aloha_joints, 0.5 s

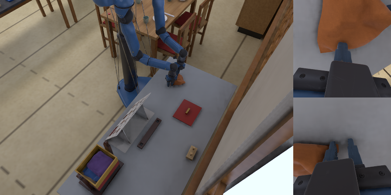R joints -17 6 81 -2 -89 55, 447 -109 15, -3 -4 -100, -61 -79 4, 27. L joints -19 5 84 17 -83 -19, 442 23 32, 0 -30 -95, -60 -76 24, 0. Torso joints 784. Base. Camera 957 -1233 1531, -33 48 -82, 83 56 0
[-0.334, 0.080, 1.467, 0.292, -1.446, -0.337, 0.00, -0.298, 0.107, 1.413, -0.026, -1.556, 0.954, 0.28, 0.784, 0.000, 0.000, 0.000]

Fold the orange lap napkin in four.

[-0.339, 0.085, 1.432, 0.293, -1.415, -0.340, 0.00, -0.298, 0.108, 1.404, -0.030, -1.554, 0.954, 0.28, 0.784, 0.000, 0.000, 0.000]
